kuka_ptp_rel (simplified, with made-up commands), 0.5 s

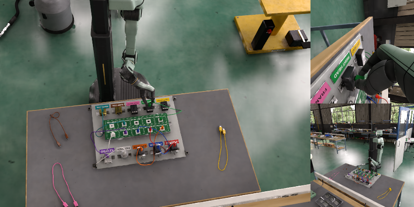R joints 96 3 130 49 -95 -100, 198 -461 859, 14 -71 -69, 98 18 2, 1, tips 21 42 148, 21 72 150, 8 54 77, -14 51 68. Torso joints 514. Base. Camera 49 -1500 2754, 9 48 -87, 100 -4 8

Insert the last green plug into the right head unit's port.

PTP_REL {A1 0.31, A2 -0.35, A3 -0.61, A4 0.14, A5 0.46, A6 -0.86}
GRIP(0.0)
SET_thumb({thumb_x -2.4, thumb_y 1.8, thumb_z -0.6})
SET_middle({middle_x 0.0, middle_y 1.0, middle_z -0.8})
